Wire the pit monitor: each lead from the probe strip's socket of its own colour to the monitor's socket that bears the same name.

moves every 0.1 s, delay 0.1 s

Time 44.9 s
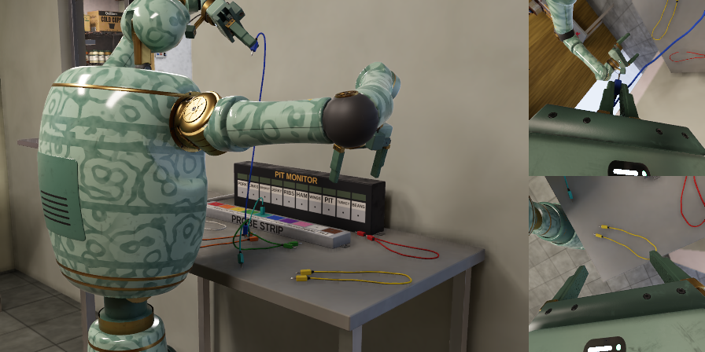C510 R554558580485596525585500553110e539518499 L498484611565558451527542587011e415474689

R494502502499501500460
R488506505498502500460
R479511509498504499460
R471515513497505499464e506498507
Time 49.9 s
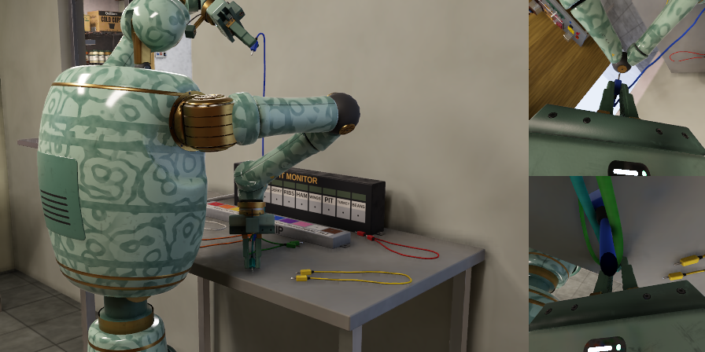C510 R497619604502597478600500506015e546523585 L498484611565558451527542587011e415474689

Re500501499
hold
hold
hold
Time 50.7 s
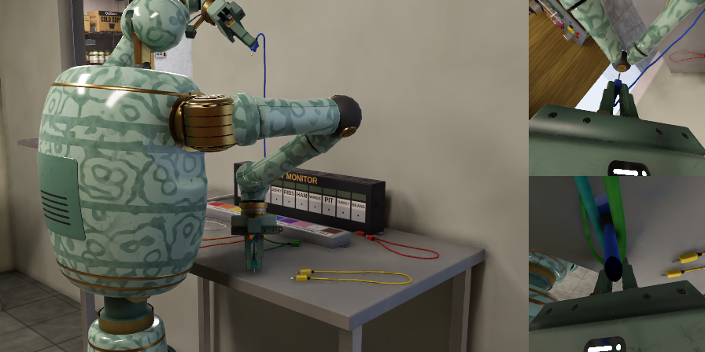C510 R497619603501597475600500506015e546523585 L498484611565558451527542587011e415474689

hold
hold
hold
hold
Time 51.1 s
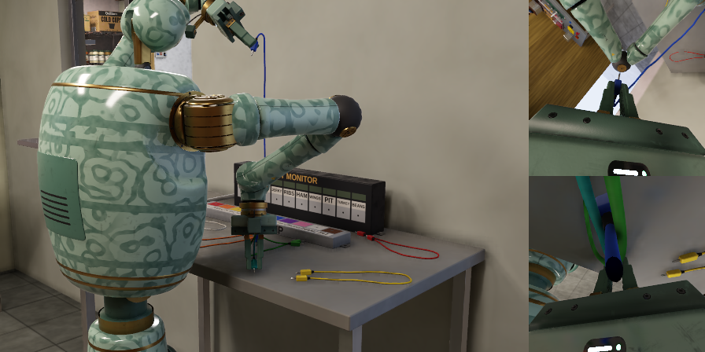C510 R497619603501597475600500506015e546523585 L498484611565558451527542587011e415474689

hold
L502493501
L505486503
L508479505
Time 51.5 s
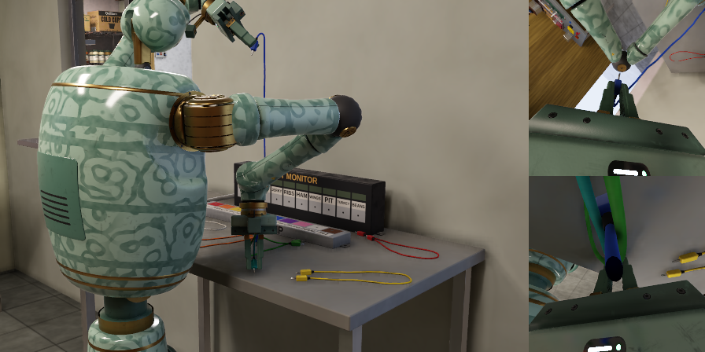C510 R497619603501597475600500506015e546523585 L498483611565558451527542587011e416474689

L510475506
L511473506
L511471506
L510471506e507492488
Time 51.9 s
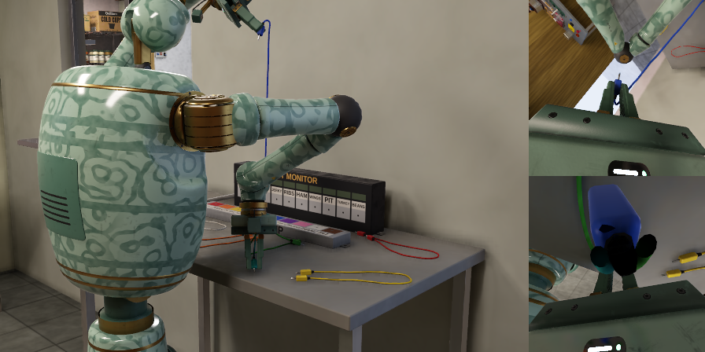C510 R497618603501597475600500506015e546523584 L502474614564559451527542587011e419473686

L510472506e510494488
L511472506e517500489
L511472506e521502488
R500501498 L509476506e516499488
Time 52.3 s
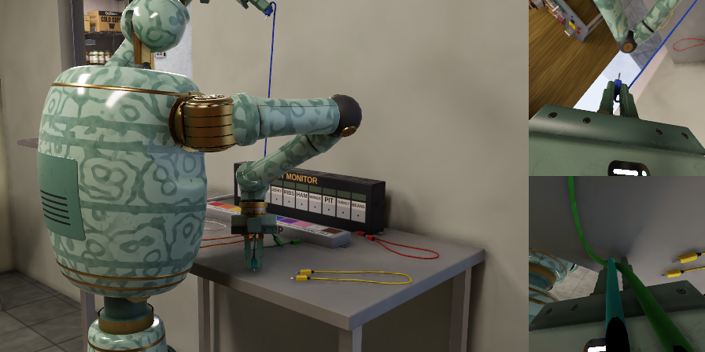C510 R497618604501597476600500506015e546523584 L507462616564559451527542587011e425471681

L506481504e511499490
L503490501
L501497500
hold
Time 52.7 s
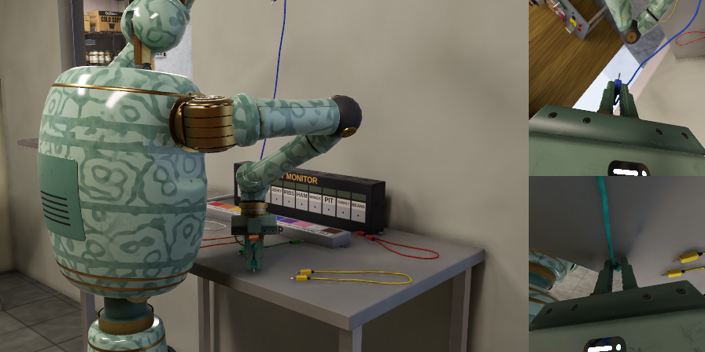C510 R497619603501597475600500506015e546524585 L510454618565558451528542587011e430471677

hold
hold
hold
hold
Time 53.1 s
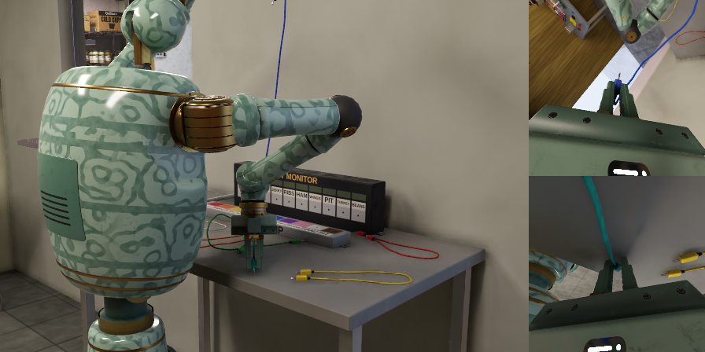C510 R497619603501597475600500506015e546523585 L510454618565558451528542587011e430471677

hold
hold
hold
hold
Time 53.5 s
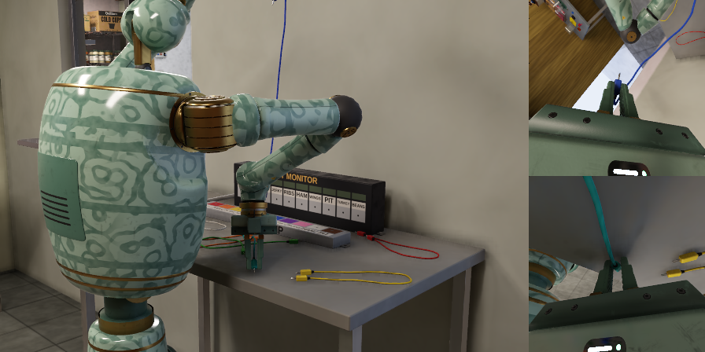C510 R497619603501597475600500506015e546523585 L510454618565558451528542587011e430471677

hold
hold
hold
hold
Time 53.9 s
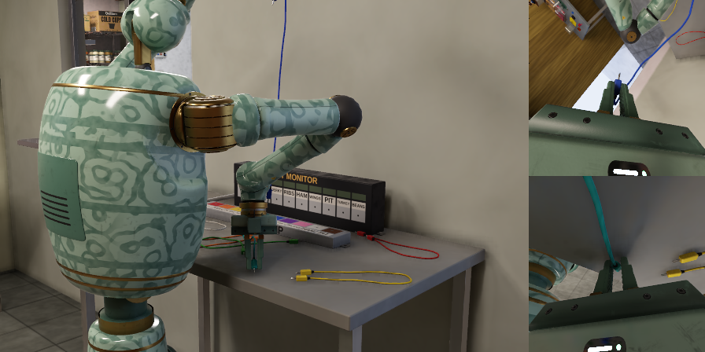C510 R497619603501597475600500506015e546523585 L510454618565558451528542587011e430471677

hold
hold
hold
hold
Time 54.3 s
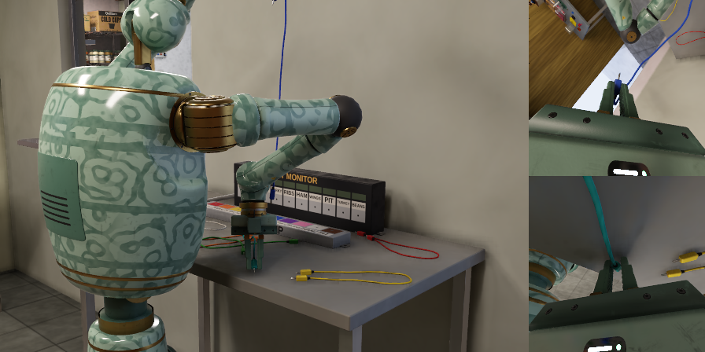C510 R497619603501597475600500506015e546523585 L510454618565558451528542587011e430471677

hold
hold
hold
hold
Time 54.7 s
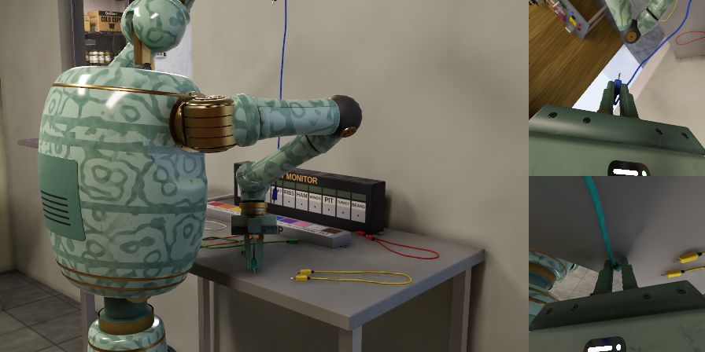C510 R497619603501597475600500506015e546523585 L510454618565558451528542587011e430471677

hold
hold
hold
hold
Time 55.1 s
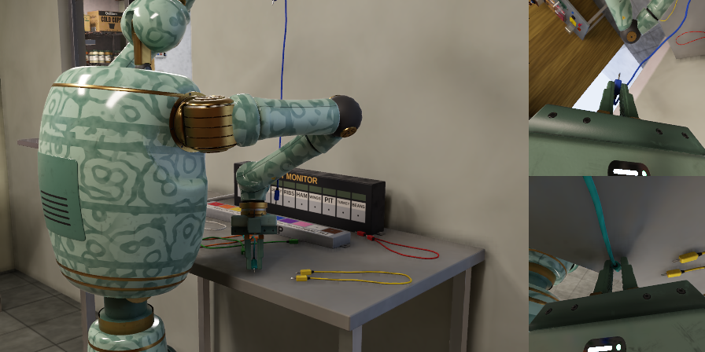C510 R497619603501597475600500506015e546523585 L510454618565558451528542587011e430471677

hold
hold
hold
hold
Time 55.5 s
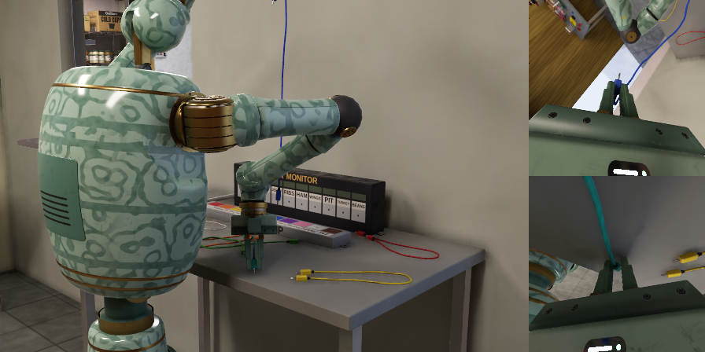C510 R497619603501597475600500506015e546523585 L510454618565558451528542587011e430471677

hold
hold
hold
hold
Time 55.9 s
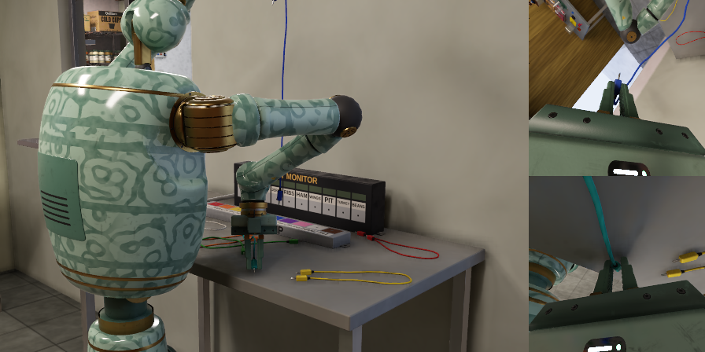C510 R497619603501597475600500506015e546523585 L510454618565558451528542587011e430471677

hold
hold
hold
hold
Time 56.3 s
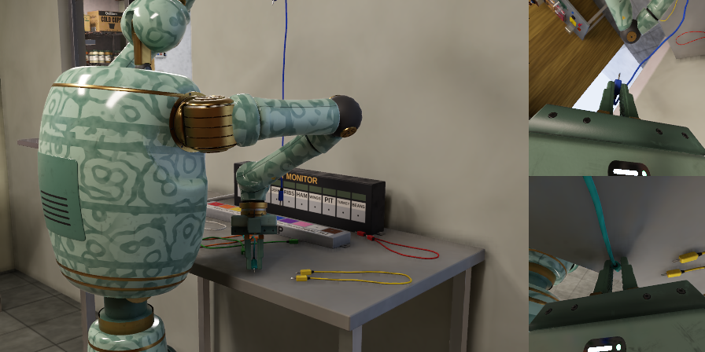C510 R497619603501597475600500506015e546523585 L510454618565558451528542587011e430471677

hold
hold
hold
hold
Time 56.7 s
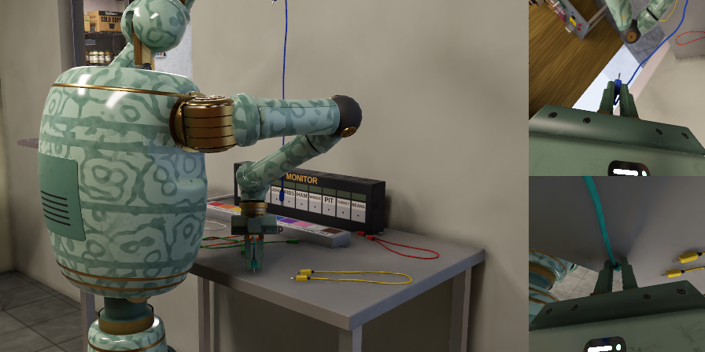C510 R497619603501597475600500506015e546523585 L510454618565558451528542587011e430471677

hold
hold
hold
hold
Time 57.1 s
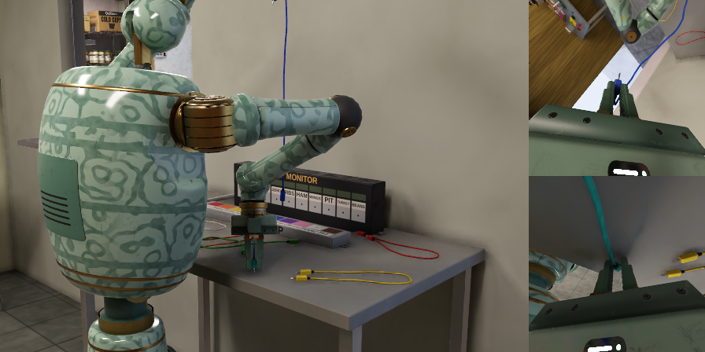C510 R497619603501597475600500506015e546523585 L510454618565558451528542587011e430471677

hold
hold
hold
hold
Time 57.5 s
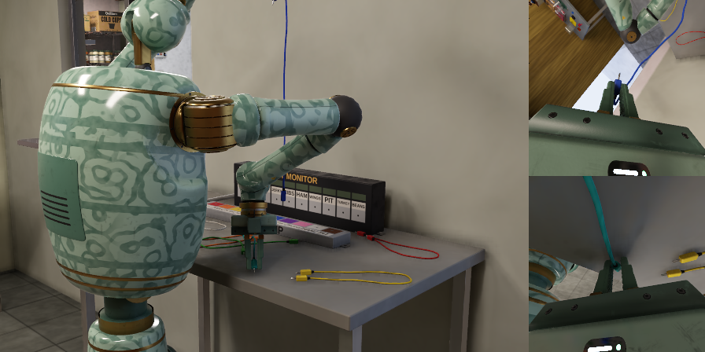C510 R497619603501597475600500506015e546523585 L510454618565558451528542587011e430471677

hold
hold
R500501500
R501502501500500500510
R501502501
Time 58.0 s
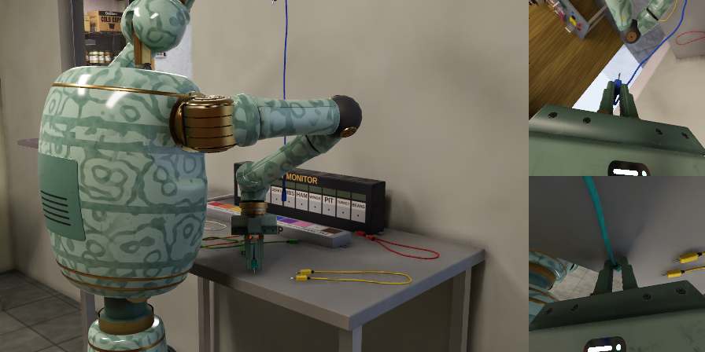C510 R498619603501597475600500506015e546524585 L510454618565558451528542587011e430471677

hold
hold
hold
hold
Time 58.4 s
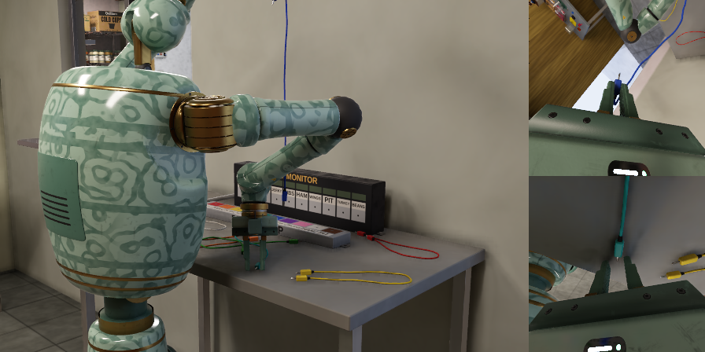C510 R498619603501597475600500506025e546524585 L510454618565558451528542587011e430471677

R500499499
R501494499
R503486499
R507476498
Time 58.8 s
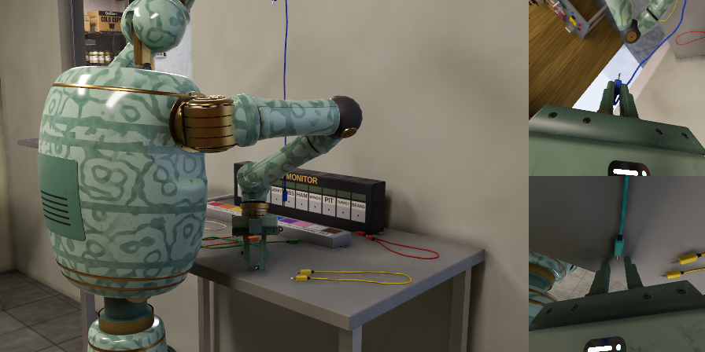C510 R498619603501597475600500506025e546523584 L510454618565558451528542587011e430471677

R512467496501499500500
R518461493502497501500
R523459490504496503500
R528461488506494504500
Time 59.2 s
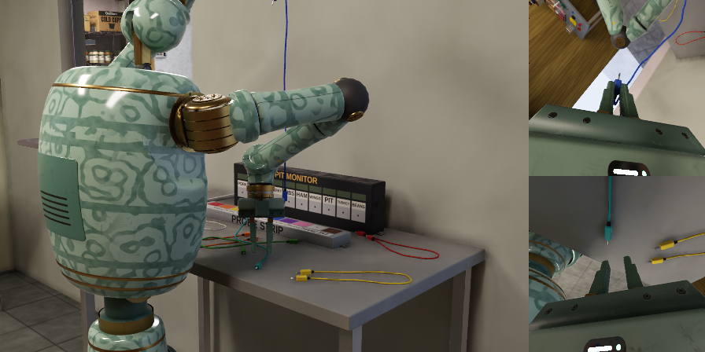C510 R503605602501597477600501508025e549512576 L510454618565558451528542587011e430471677

R532465486508492504500
R534467485510491505500
R534468485511490505500 L500500499
R535469484510490504500 L500506497
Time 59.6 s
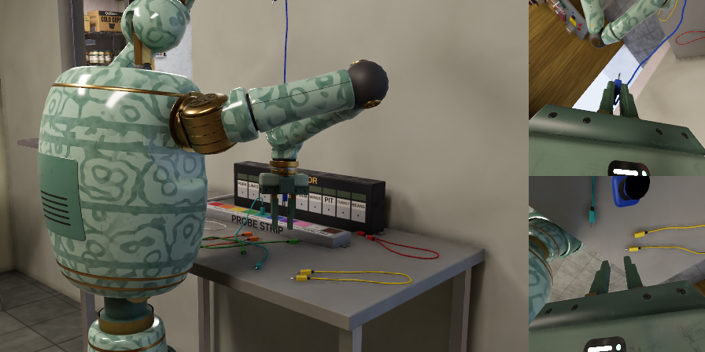C510 R517590596497599489598505519025e553505546 L510454618565558451528542587011e430471677

R536469485510490503500 L501513494
R536468486511490503500 L503524489500501501500
R536468485511490503500 L505534484499501501500
R536468485511490503500 L507542479499501501500e507516511
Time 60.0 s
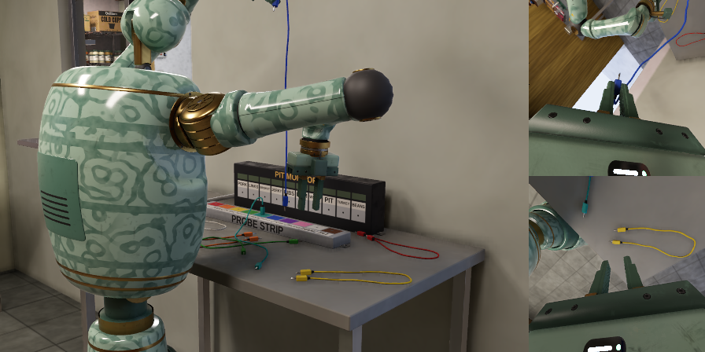C510 R532576589492600504594506534025e548510516 L511460616565558451528542587011e431473679

R536469485511491502500 L507547478499501501500e508515509
R532471486510492501500 L506549480499501501500e509516508
R528475488508492501500 L505551483499500501500e509518508
R521481492506494501500 L504552492500499502500e506518510
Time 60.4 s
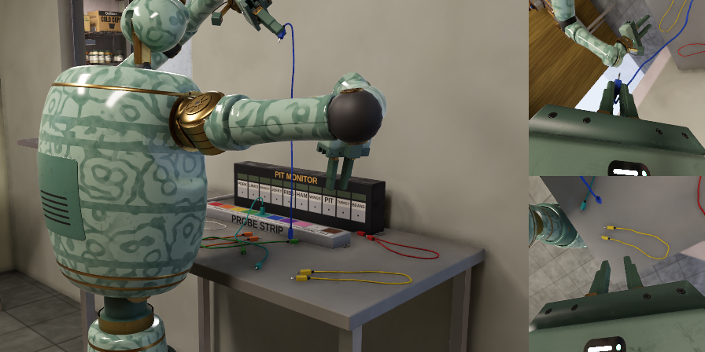C510 R546563583487597519588502547025e541518501 L514480607563558449528543586011e434480683

R514487495504497500500 L502553502501498502500e502519513
R507494497 L500552510502497502500e498517514
R502498499 L499552517503496503500e495517515
R500499500500500500500 L499550523503495503500e493516515
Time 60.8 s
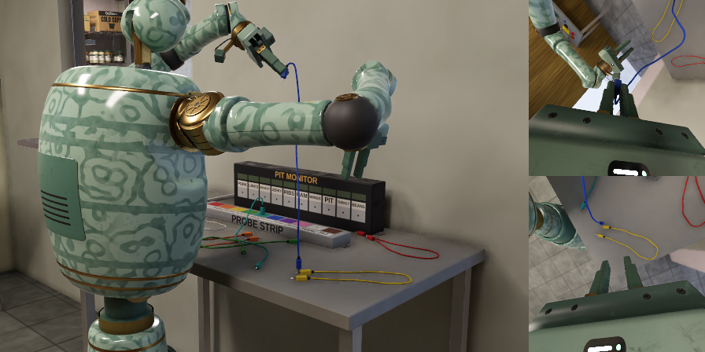C510 R553557580485596525585500553025e539520499 L515503607564560452525543587011e436488688

L499547528504494503500
L498542534506492504500
L498539541507490504500
L498536545507489504500
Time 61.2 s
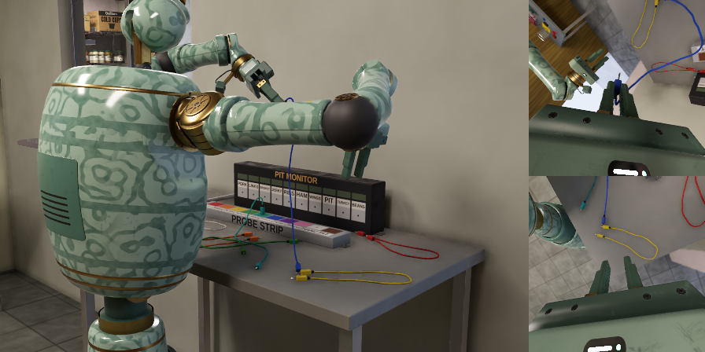C510 R553557580485596525585500553025e539519499 L515523619565566461515539591011e432494694

L498534546507488504500
L498532547507488503500
L497532547507488502500
L496532548508487502500
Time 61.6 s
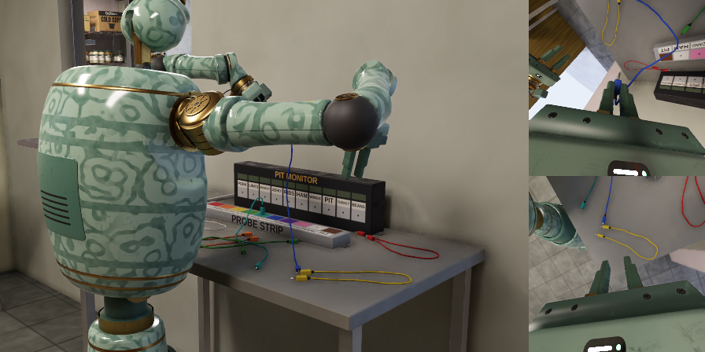C510 R553557580485596525585500553025e539519499 L515540641567572481495529596011e424500701

L494531548509486502500
L493530549509485501500
L493529549509484500500
L491528549509484498500
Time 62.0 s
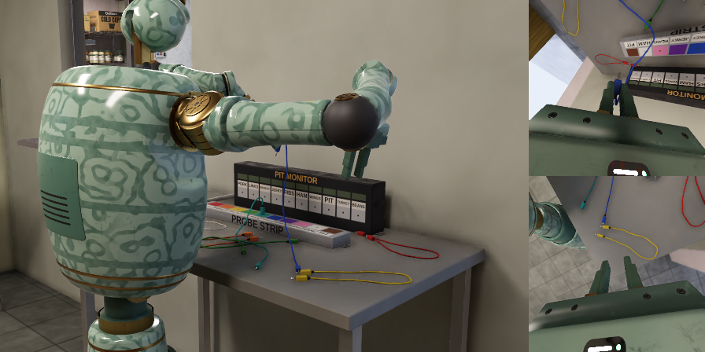C510 R553557580485596525585500553025e539519499 L513551659567574501477519596011e420503704

L490527549509484497500
L490527549509484497500
L490528548510484496500
L493531546510484495500
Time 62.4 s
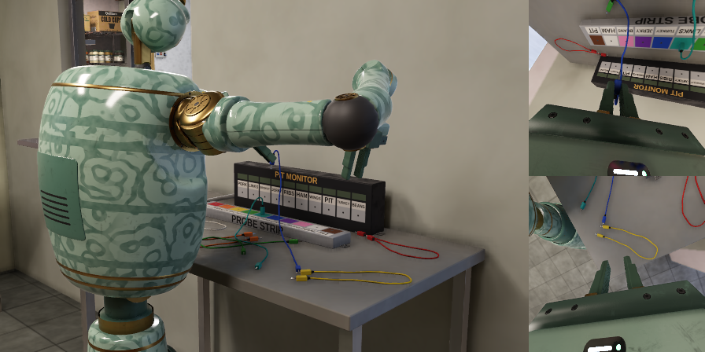C510 R553557580485596525585500553025e539519499 L509564681566570526456508589011e415510707

L496534543510485494500e501526503
L502539536509487494500
L507542529508489494500
L510542522507491494500
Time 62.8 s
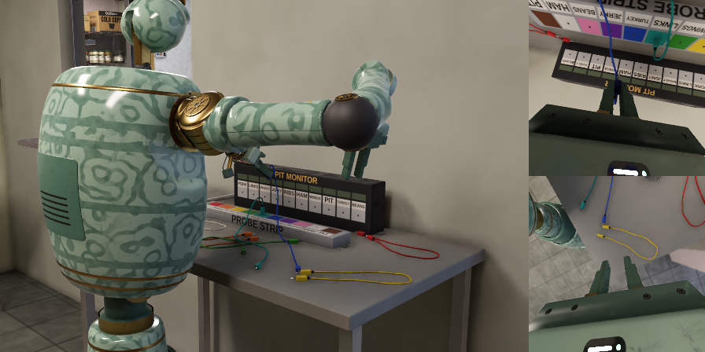C510 R553557580485596525585500553025e539520499 L508578699563560549438501579011e415522708

L510539516505493495500
L508533510504495496500
L505527505502497498500
L503521502501498499500
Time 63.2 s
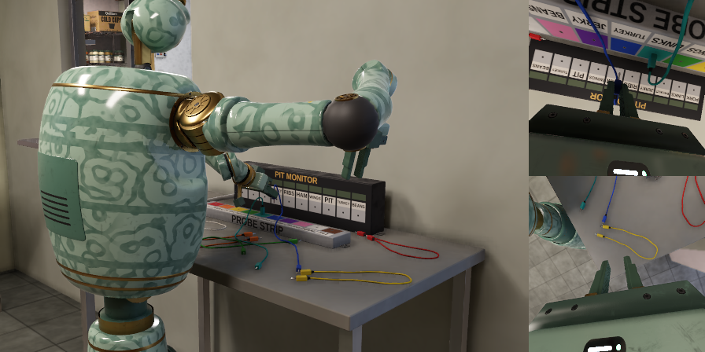C510 R553557580485596525585500553025e539520499 L513596707561550561429500571011e422538705

L502515501
L501509500
hold
hold
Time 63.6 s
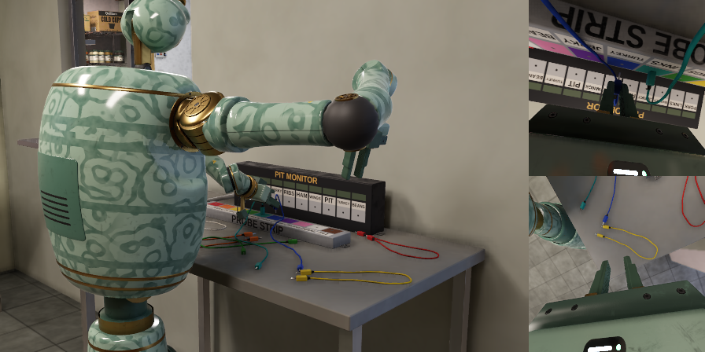C510 R553557580485596525585500553025e539520499 L513602708561550562429500570011e423541704

hold
hold
hold
hold
L499502499
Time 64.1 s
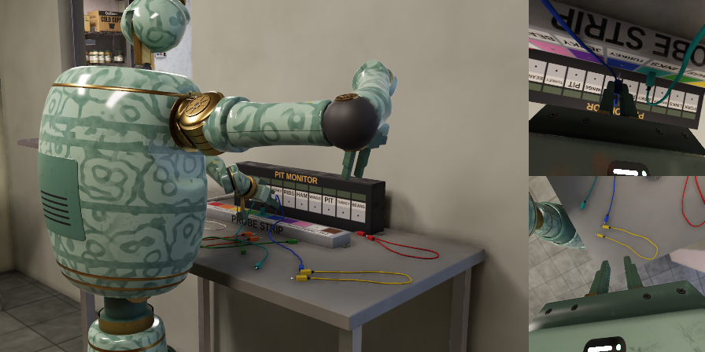C510 R553557580485596525585500553025e539520499 L513602708561550562429500570011e423541704

L499506499501500500500e502501498
L499507500
L499505500
L499505499
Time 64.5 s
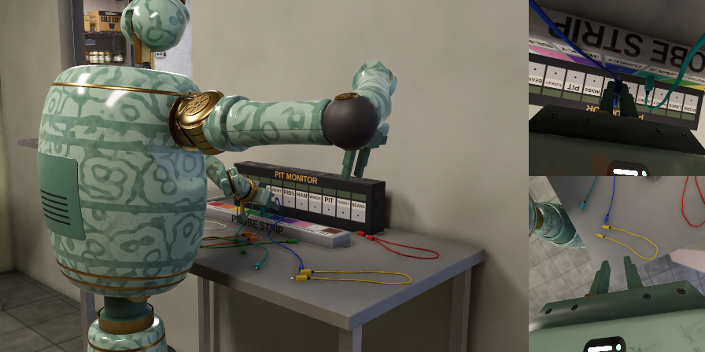C510 R553557580485596525585500553025e539519499 L513604708561549562429499570011e424542703

L500505499
L500505499
L500505500
hold
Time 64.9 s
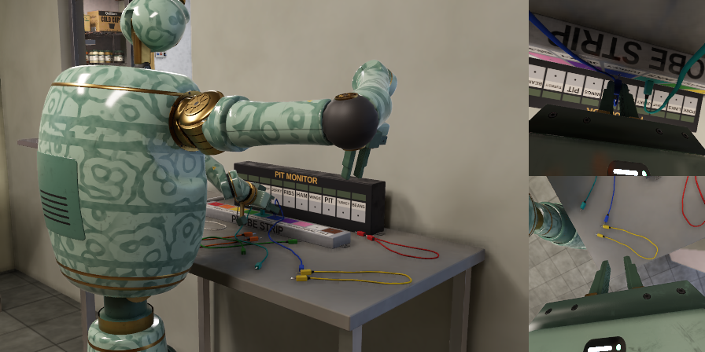C510 R553557580485596525585500553025e539519499 L513606707561549563429499570011e424543703

hold
L499506500
L499510500499500501500
L500511500498500501500
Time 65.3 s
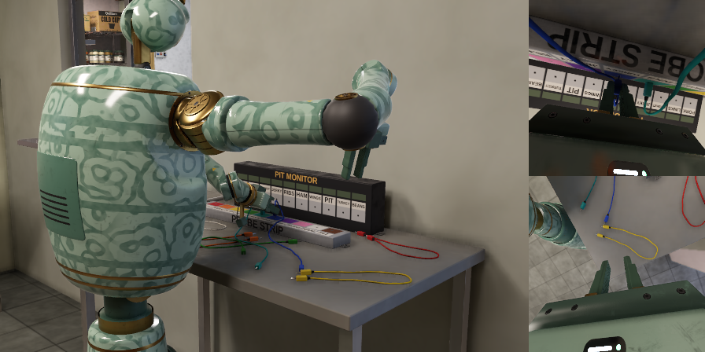C510 R553557580485596525585500553025e539519499 L513607707561548563429499570011e424544702

L499513500
L499514500497500502500
L499515500497500503500
hold
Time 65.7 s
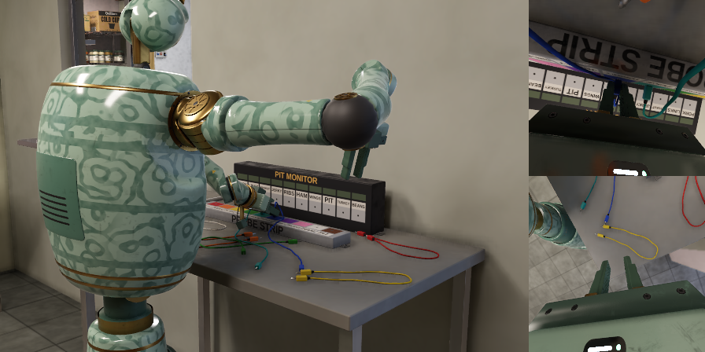C510 R553557580485596525585500553025e539519499 L513608708561548563428500570011e424545702

hold
L499508500
L499505499
L499502499
L499500499498501501512
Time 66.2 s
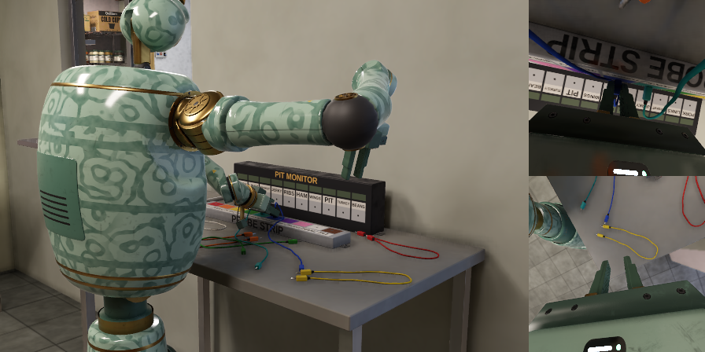C510 R553557580485596525585500553025e539519499 L513608708561549562428499570011e425545702

hold
L499499499499500501500
hold
L499499499
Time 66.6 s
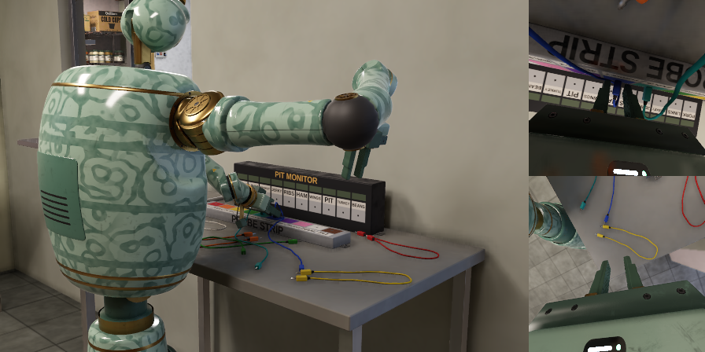C510 R553557580485596525585500553025e539519499 L513609707560551561429500570023e424544702

L496496496
L492490492
L486481485497500501500
L480475480494499502500e488483509
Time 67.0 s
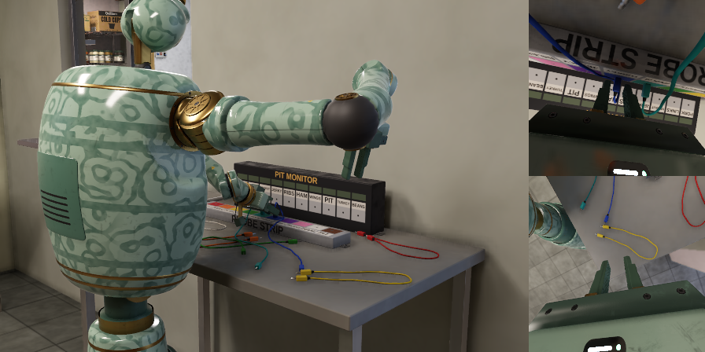C510 R553557580485596525585500553025e539519499 L511606705560552561429500570023e422542704

L478469477489498504500e487476510
L479467476485498506500e488472509
L483472474483498507500
L488479471482497507500
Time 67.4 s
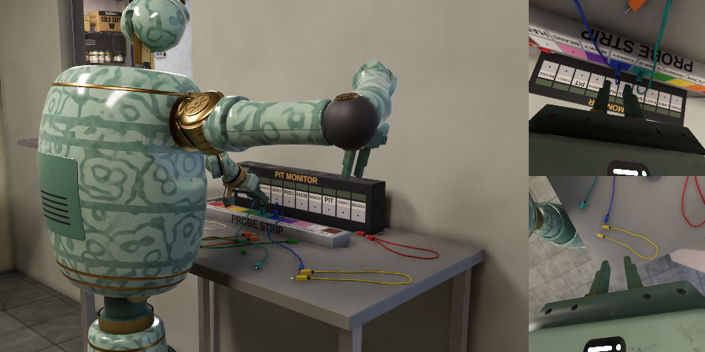C510 R553557580485596525585500553025e539519499 L502594696556563554427506569023e417534707

L493486465482497508500
L496492460482497508500
L499498456482496508500
L501502454482496509500
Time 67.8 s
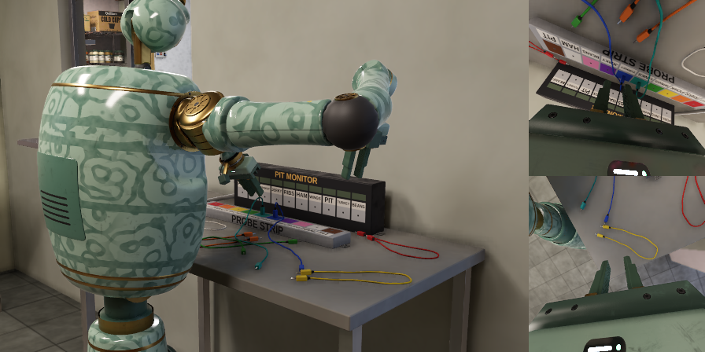C510 R553557580485596525585500553025e539519499 L499588682546580537424515563023e419527707

L502503453483496509500
L502503452483496509500
L502503453483496509500
L502502453483496509500
